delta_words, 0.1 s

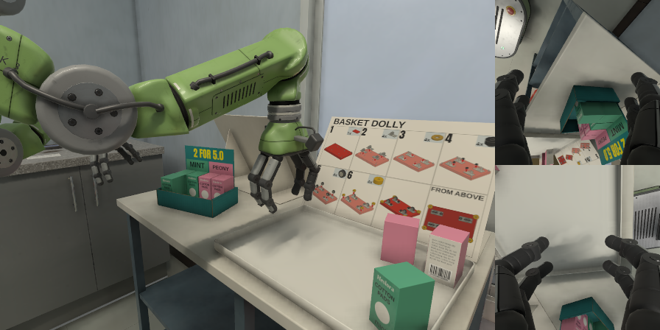R 71 185 520, 3 100 8, -85 7 -52, 69, tips 18 -42 147, 18 42 147, -18 42 147, -18 -42 146. L -393 205 845, 36 93 10, 23 -19 96, 126, tips 19 74 147, 18 -74 146, -18 -74 146, -18 74 147. Base. Camera 320, 0 23 97, 100 1 0

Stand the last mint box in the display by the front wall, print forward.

R right 38 down 2 near 50 tipnear 2 cw 4 open 1t500500500i500500500m500500500r500500500 L right 0 tipaway 0 close 1t499500499i500500501m500500500r500500500 B500500500
